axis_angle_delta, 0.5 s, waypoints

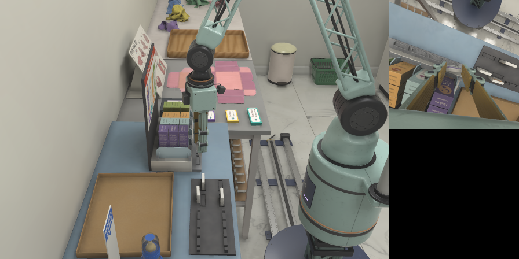R 545 -43 101, -1 1 -100, -22 98 1, 47. Camera 556 1067 914, 1 -83 -56, -100 -1 0

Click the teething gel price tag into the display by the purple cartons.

position: 0.4 -0.8 -1.3; rotation: -0.03 -0.02 -1.00 12.6; gripper: 3.8
